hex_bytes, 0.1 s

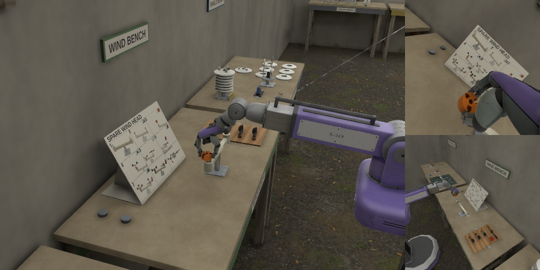R 31 750 1365, 0 100 -1, -94 0 33, 34, tips 15 20 122, 24 70 123, 6 68 123, -8 28 65, -17 31 57. Base. Camera 938, 1 44 90, 100 -2 0

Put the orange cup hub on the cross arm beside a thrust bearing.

7488277E4801800841CB7800800800800800800800800800800800800800800800800800800
